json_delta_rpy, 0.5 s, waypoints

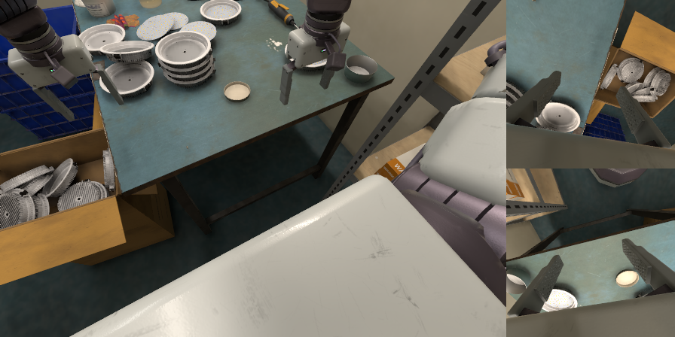R 426 -334 137, 0 0 -100, 0 100 0, 104. L 604 116 136, 2 0 -100, 2 100 0, 97. Camera 114 -31 505, 43 -23 -87, -46 -89 0

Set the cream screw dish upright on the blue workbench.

{"right": {"position": {"x": 0.0, "y": -0.4, "z": -0.4}, "rotation": {"roll": 0.0, "pitch": -0.1, "yaw": 0.0}}, "left": {"position": {"x": 7.2, "y": -185.1, "z": -21.2}, "rotation": {"roll": -2.7, "pitch": -18.2, "yaw": -15.9}, "grip": 0.92}}
